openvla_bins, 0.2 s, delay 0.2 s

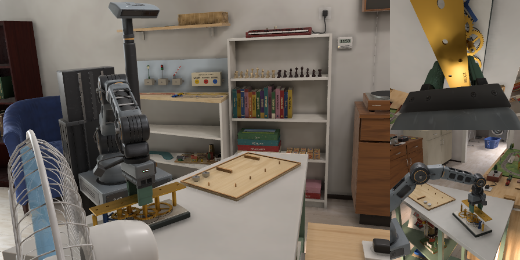R -148 179 1047, 5 97 25, -56 -18 81, 50. Base. Camera 512, -5 -97 -24

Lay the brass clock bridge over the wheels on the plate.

123 127 136 128 128 128 108 128 128 128
